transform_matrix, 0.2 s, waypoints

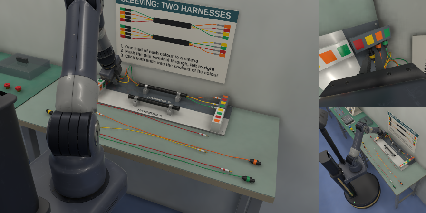R 601 235 42, 50 7 -87, 86 9 50, 15. Base. Camera -381 -430 691, 76 34 -55, 44 -89 6
matrix: -0.108 0.862 0.495 0.601 0.994 0.088 0.065 0.235 0.013 0.499 -0.866 0.042; gripper: 0.015
base: 0.000 0.000 0.000

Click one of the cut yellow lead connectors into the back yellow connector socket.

matrix: -0.117 0.862 0.494 0.602 0.993 0.096 0.069 0.239 0.012 0.498 -0.867 0.042; gripper: 0.000
